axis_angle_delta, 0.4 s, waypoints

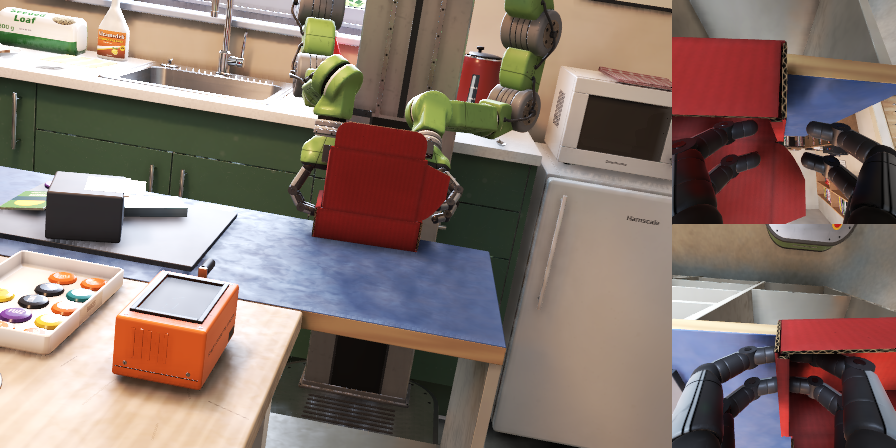R 447 -105 16, 20 2 -98, -10 100 0, 4, tips 18 -10 129, 18 10 129, -18 10 130, -18 -11 130. L 458 81 58, 79 7 -61, -9 100 -1, 47, tips 19 29 131, 18 -34 132, -18 -33 130, -18 27 130. Base. Camera 1889 55 452, -95 -8 -29, -13 98 14

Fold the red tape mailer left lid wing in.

right position: 0.0 0.0 -0.1; rotation: -0.11 -0.79 -0.60 0.1; gripper: 0.0; thumb: 0.0 1.1 -0.7; index: 0.0 -1.7 -1.1; middle: 0.0 -1.9 -1.3; ring: 0.0 1.9 -1.2
left position: 0.3 0.5 2.5; rotation: -0.08 0.94 -0.32 15.4; gripper: 4.8; thumb: -0.1 0.2 0.0; index: 0.0 0.2 -0.2; middle: 0.0 0.1 0.0; ring: 0.0 0.5 0.1
base: 0.0 0.0 0.0
